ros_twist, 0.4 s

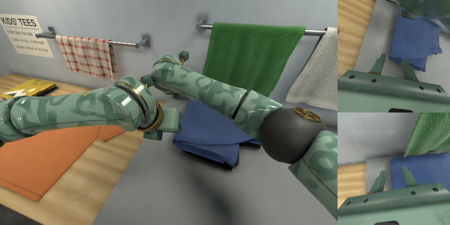R 735 -19 945, 68 -32 -66, -23 -95 22, 45. L 540 35 942, 57 -29 -77, -22 -95 20, 45. Base. Head 5 38. Camera 210 8 1256, 79 7 -62, 9 -100 0

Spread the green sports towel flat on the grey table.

right_twist: {linear: {x: -0.001, y: 0.000, z: 0.001}, angular: {x: 0.00, y: 0.00, z: 0.00}}
right_gripper: {position: 0.045}
left_twist: {linear: {x: 0.000, y: 0.000, z: 0.001}, angular: {x: 0.00, y: 0.00, z: 0.00}}
left_gripper: {position: 0.045}
cmd_vel: {linear: {x: -0.012, y: -0.006}, angular: {z: -0.049}}
head: {pan: 0.00, tilt: 0.00}
